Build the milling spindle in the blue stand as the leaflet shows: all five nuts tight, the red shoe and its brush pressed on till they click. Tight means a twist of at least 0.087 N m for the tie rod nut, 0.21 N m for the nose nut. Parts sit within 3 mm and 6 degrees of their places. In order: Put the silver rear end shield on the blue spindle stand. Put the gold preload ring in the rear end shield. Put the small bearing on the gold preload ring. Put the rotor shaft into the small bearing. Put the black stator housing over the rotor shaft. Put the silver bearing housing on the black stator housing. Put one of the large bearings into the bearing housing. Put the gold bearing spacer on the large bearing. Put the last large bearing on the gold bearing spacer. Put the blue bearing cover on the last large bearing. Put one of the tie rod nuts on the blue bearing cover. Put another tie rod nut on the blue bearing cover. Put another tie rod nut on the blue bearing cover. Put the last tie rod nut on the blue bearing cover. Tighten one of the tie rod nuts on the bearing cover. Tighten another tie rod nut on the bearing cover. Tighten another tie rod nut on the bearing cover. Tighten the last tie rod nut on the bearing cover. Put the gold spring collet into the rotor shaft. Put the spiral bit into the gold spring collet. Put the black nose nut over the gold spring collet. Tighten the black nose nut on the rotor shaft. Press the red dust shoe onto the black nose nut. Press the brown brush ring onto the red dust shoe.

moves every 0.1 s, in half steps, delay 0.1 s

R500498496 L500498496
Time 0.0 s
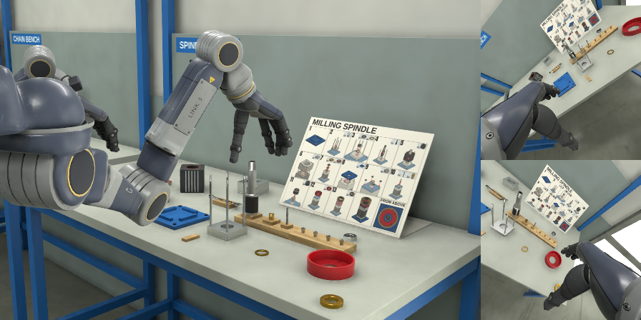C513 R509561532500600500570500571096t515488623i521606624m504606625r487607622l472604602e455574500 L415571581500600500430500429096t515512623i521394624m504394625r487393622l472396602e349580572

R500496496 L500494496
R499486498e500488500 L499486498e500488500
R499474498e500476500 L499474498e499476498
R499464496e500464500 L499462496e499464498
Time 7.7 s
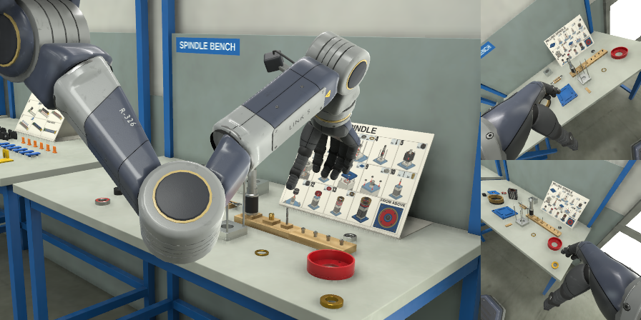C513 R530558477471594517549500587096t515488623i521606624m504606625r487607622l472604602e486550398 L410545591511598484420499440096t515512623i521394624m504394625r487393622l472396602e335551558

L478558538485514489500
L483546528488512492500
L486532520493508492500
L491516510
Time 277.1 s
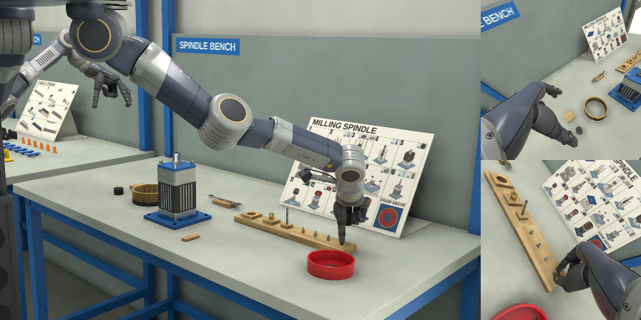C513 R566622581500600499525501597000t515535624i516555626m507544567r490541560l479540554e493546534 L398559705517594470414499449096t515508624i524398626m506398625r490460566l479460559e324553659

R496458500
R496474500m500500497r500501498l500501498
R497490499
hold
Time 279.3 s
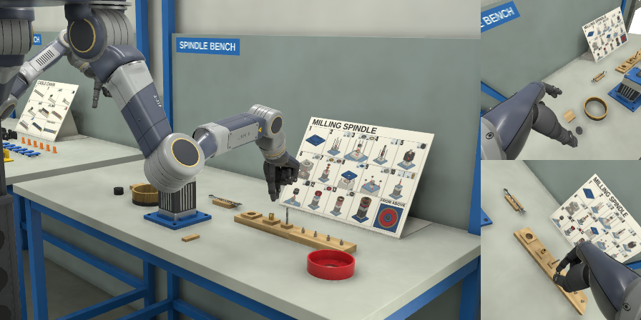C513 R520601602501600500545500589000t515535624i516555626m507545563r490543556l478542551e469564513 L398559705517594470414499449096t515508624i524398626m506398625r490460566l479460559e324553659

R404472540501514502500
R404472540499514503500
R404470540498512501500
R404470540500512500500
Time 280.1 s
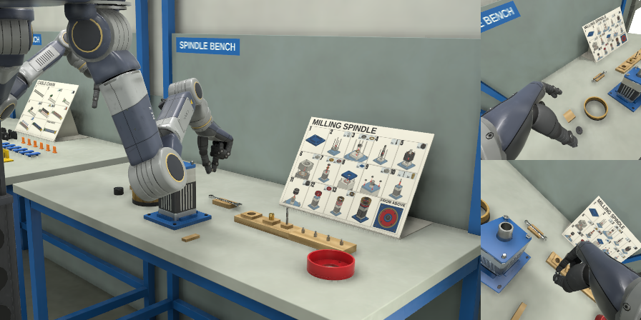C513 R478588620501600500563500578000t515535624i516555626m507545563r490543556l478542551e461572529 L398559705517594470414500449096t515508624i524398626m506398625r490460566l479460559e324553659

R406472540501512502500
R415476536500512500500
R430484529500510500500e521486569
R455504517
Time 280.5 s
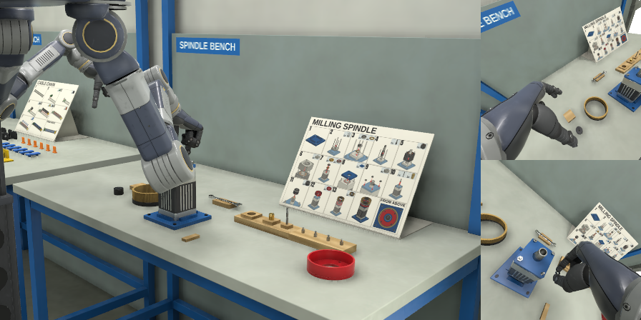C513 R462584628500600500569500573000t515535624i516555626m507545563r490543556l478542551e464571541 L398559705517594470414499449096t515508624i524398626m506398625r490460566l479460559e324553659

R481522505
R493520498
hold
hold
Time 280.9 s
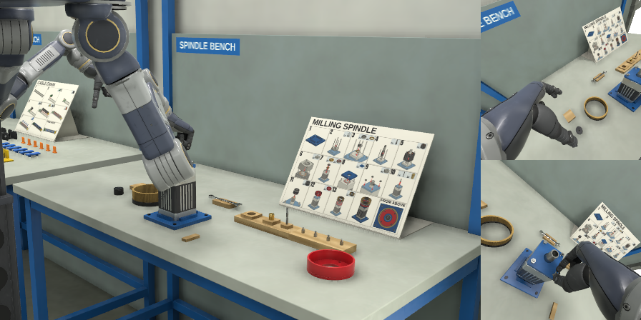C513 R457587630500600500570500572000t515535624i516555626m507545563r490543556l478542551e464571545 L398559705517594470414500449096t515508624i524398626m506398625r490460566l479460559e324553659

hold
hold
hold
R503500497
hold
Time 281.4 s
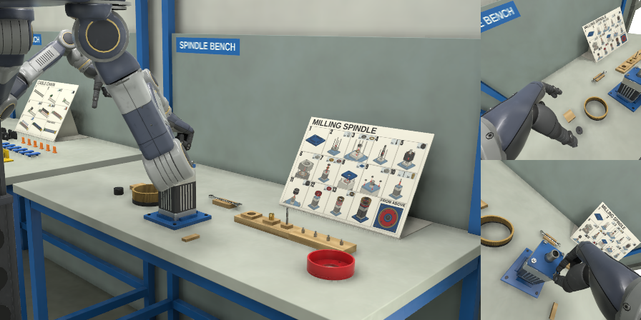C513 R457587630500600500569500572000t515535624i516555626m507545563r490543556l478542551e464571545 L398559705517594470414500449096t515508624i524398626m506398625r490460566l479460559e324553659

R502500495
R500500496500502500500
hold
hold
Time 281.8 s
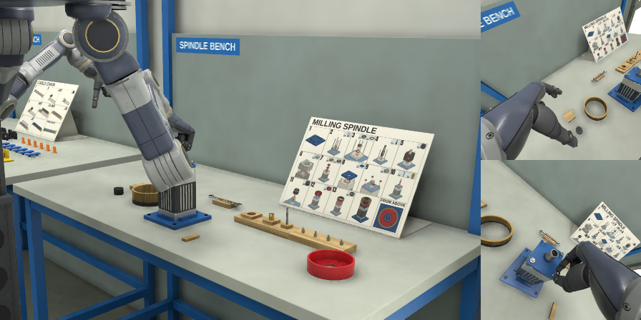C513 R458587629500600499570500571000t515535624i516555626m507545563r490543556l478542551e463571545 L398559705517594470414500449096t515508624i524398626m506398625r490460566l479460559e324553659

R500498496502500499500
R500500496504500499500
R500504496
R499510496
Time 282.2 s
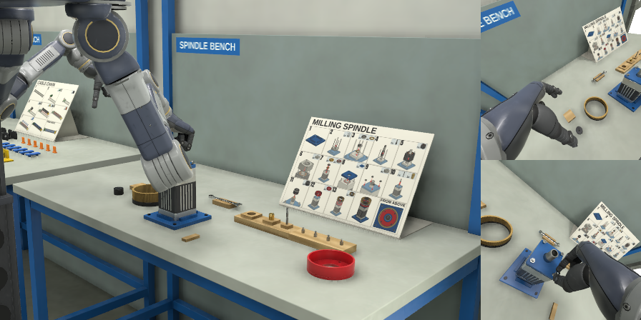C513 R458587629501600501570499571000t515535624i516555626m507545563r490543556l478542551e462572543 L398559705517594470414500449096t515508624i524398626m506398625r490460566l479460559e324553659

R499512496
R501510497
R501506497
hold
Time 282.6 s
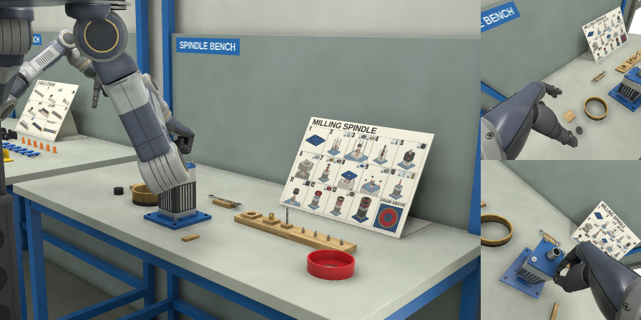C513 R458590629501600501570499571000t515535624i516555626m507545563r490543556l478542551e461573542 L398559705517594470414500449096t515508624i524398626m506398625r490460566l479460559e324553659

hold
Rt501508498i501492498
Rt500503499i500497499
Rt500499500i500501500
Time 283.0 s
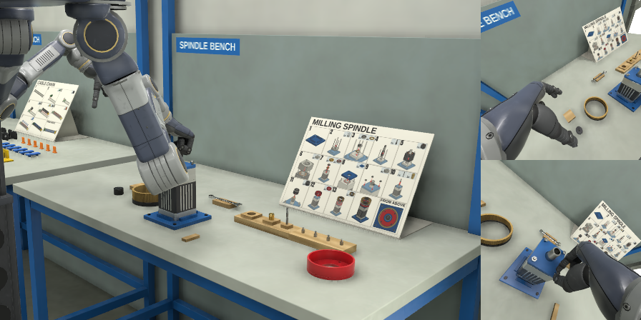C513 R458590629501600501570499571000t515535625i516556626m507545563r490543556l478542551e461573542 L398559705517594470414500449096t515508624i524398626m506398625r490460566l479460559e324553659

Rt500498500i500502500
Rt500497500i499503500
Rt500496500i499504500
Rt500493499i499510499m500498503r500499502l501498502
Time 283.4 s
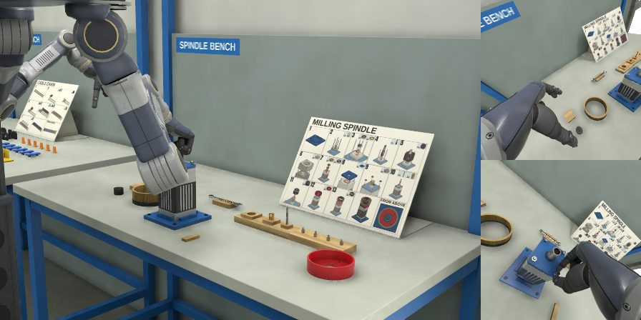C513 R458590629501600501570499571005t515531625i516558626m507545563r490543556l478542551e461573542 L398559705517594470414500449096t515508624i524398626m506398625r490460566l479460559e324553659

Rt500497500i499511499m500497505r500498506l500499503
Ri499507499m500500506r500499504l501498506
Ri500501500m500500504r500499503
Rr500500502l500500502
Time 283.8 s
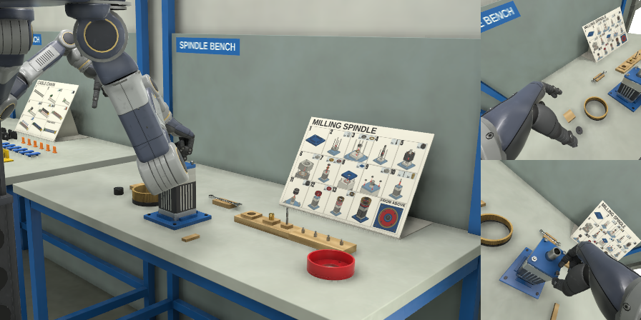C513 R458590629501600501570499571013t515528625i515568625m507544569r490541561l479539556e461573542 L398559705517594470414500449096t515508624i524398626m506398625r490460566l479460559e324553659

Rm500500502l500500502
Rm500500502r500500502
Rr500500502l501499503
Rm499500502r500500502
Rm499500502r500500502l500500501
R499490496m500500502e504490500 L499490496e498490501
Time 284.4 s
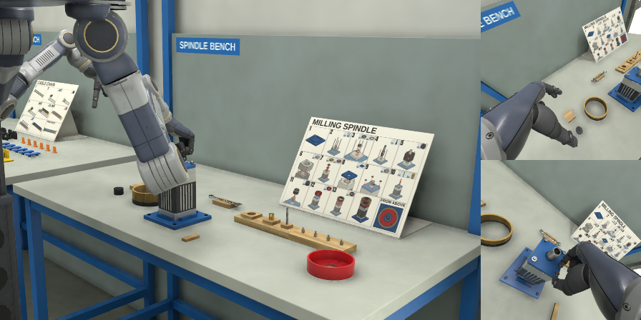C513 R458590629501600501570499571012t515528625i515566625m506543572r490541565l479539560e461573542 L398559705517594470414500449096t515508624i524398626m506398625r490460566l479460559e324553659

R499476496m500500502r500499501e504474500 L499474496e498476501
R501460497e503462501 L501460497e501462502
R501450497m500501502e504456505 L501450497e501454504
R500446496e507454506 L500444496e500452506
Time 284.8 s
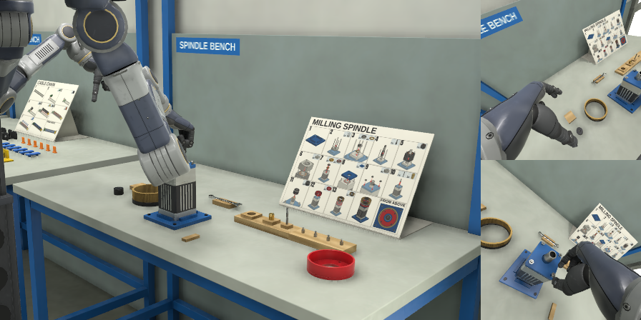C513 R458582629501600501570499571012t515528625i515566625m506543574r490540566l479539560e462565543 L398551705517594470414500449096t515508624i524398626m506398625r490460566l479460559e324545659

R499454496e503456503 L500452496e501456502
R499458498e501458502 L500456496e500458500
R499460498e500458500 L499460498e500460500
R500458496e500458500 L499458498e500460500
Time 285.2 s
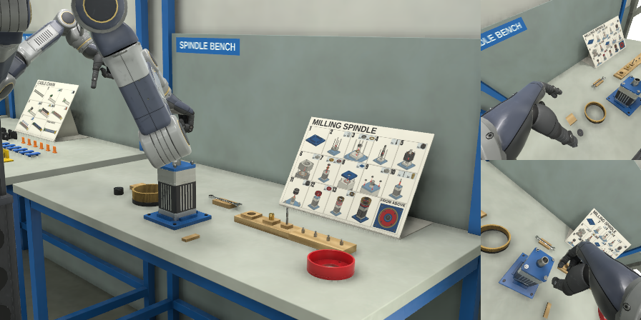C513 R458572629501600501570499571012t515528625i515566625m506544574r490540566l479539560e462556543 L398541705517594470414500449096t515508624i524398626m506398625r490460566l479460559e324536660

R500464496e499460496 L500462496e501462497
R499476496e495466493 L500474496e502470495
Re496484495 Le500486496
R501498497
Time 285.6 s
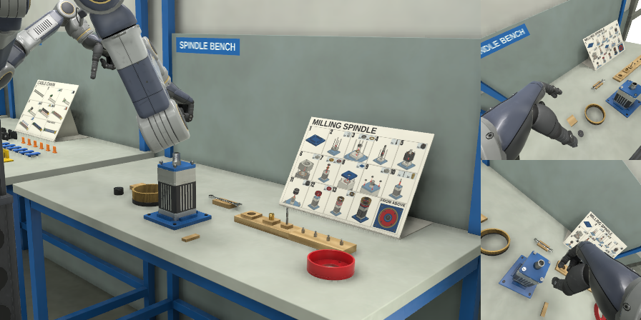C513 R457567629501600501570499571012t515528625i515566625m506544574r490540566l479539560e461549542 L398536705517594470414500449096t515508624i524398626m506398625r490460566l479460559e324530659

hold
R501498497
hold
R507496491502498499500
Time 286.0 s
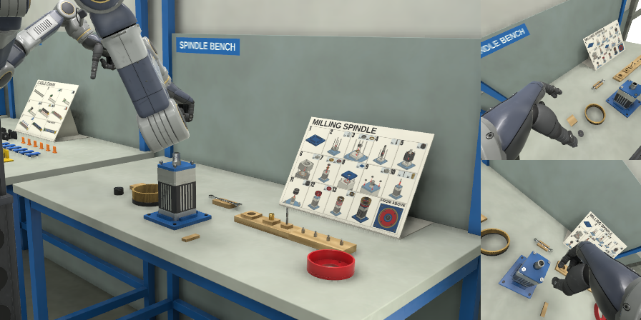C513 R458567629501600501570499571012t515528625i515566625m506544574r490540566l479539560e461549542 L398536705517594470414499449096t515508624i524398626m506398625r490460566l479460559e324530659

R528494477503496503500
R551494460505494507500e466512444
R571492445505492509500e424522441
R582488439508490510500e403524457
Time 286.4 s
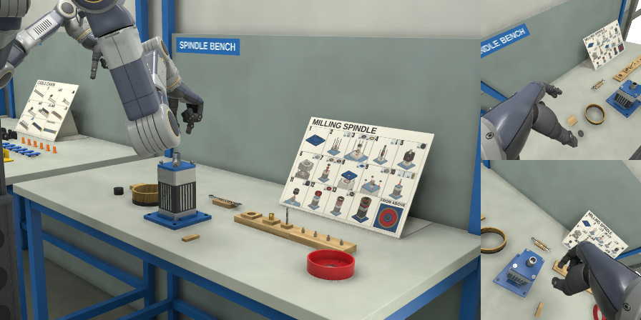C513 R465566624497600503567499574012t515528625i515566625m506544574r490540566l479539560e458551535 L398536705517594470414500449096t515508624i524398626m506398625r490460566l479460559e324530659

R587486435508490510500e436512473
R591488434508490510500
R591490436506490511500
R591490434506490511500
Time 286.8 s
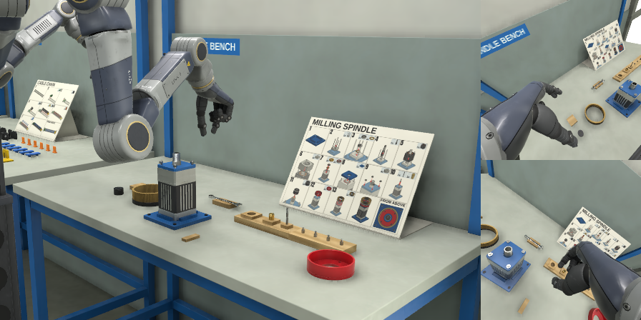C513 R486563609488599509561500579012t515528625i515566625m506544574r490540566l479539560e446553525 L398536705517594470414500449096t515508624i524398626m506398625r490460566l479460559e324530659

R591488434508490510500
R589488435509490512500e556472456
R587488435507490512500e562466455
R585488436508490510500e559464463
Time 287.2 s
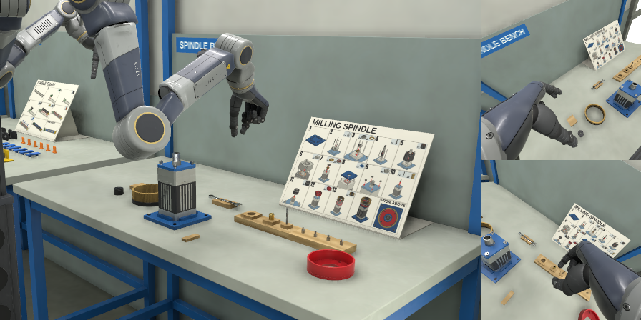C513 R504561597480597513555501583012t515528625i515566625m506544574r490540566l479539560e454550519 L398536705517594470414500449096t515508624i524398626m506398625r490460566l479460559e324530659

R583488441508490510500
R572488447507492508500
R554490461505494507500
R535494474504496505500
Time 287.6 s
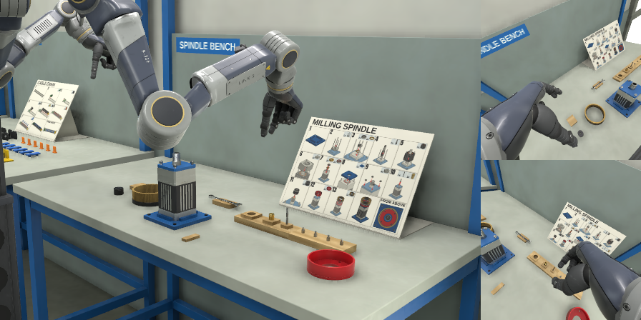C513 R522558585471594516549500587012t515528625i515566625m506544574r490540566l479539560e468541511 L398536705517594470414500449096t515508624i524398626m506398625r490460566l479460559e324530659

R515498488
R500500496
hold
hold
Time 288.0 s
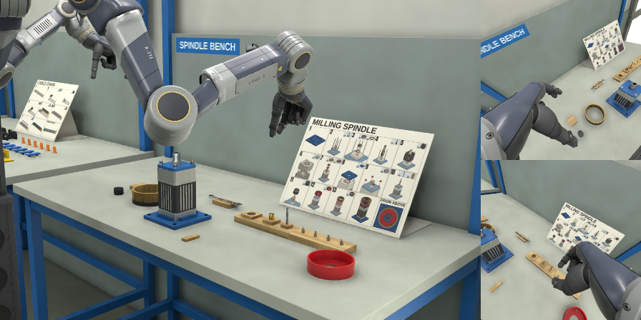C513 R524558583470594517548499588012t515528625i515566625m506544574r490540566l479539560e469540511 L398536705517594470414500449096t515508624i524398626m506398625r490460566l479460559e324530659

hold
hold
R497500499
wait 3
Lt500501500i499500500m500504500
Lt500502499i497498499m499520496
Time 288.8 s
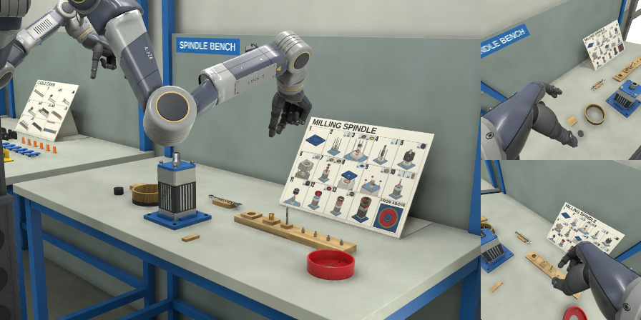C513 R523558583470594517548499588012t515528625i515566625m506544574r490540566l479539560e469540511 L398536705517594470414500449096t515508624i524398626m506398625r490460566l479460559e324530659

Lt500503499i494497499m499546480
Lt500503499i493497498m500552457
Lm500534458
Lm501513474
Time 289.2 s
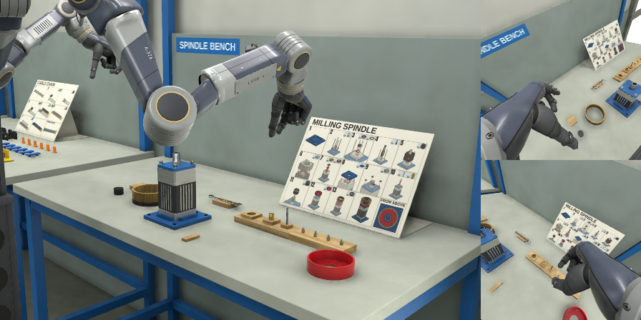C513 R523558583470594517548499588012t515528625i515566625m506544574r490540566l479539560e469540511 L398536705517594470414499449073t515511623i517396624m505450595r490460566l479460559e324530659

Li499499500m501503492
Lm501502494
Lm500501495
B496500500
